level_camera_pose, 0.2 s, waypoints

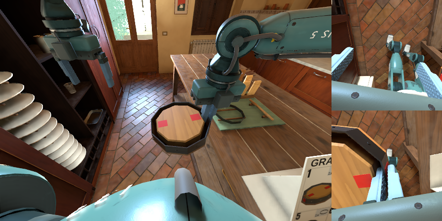R 125 246 234, 0 100 0, 99 0 13, 6. L -231 167 318, 0 100 0, 99 0 -14, 110. Base. Head 8 43. Camera 512, 0 68 74, 100 0 0
R531561309500600500599500513006 L442542330500600500599500486110 B500500500 E500500

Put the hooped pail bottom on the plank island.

R531561309498600500599502513000 L442542329 B558531485
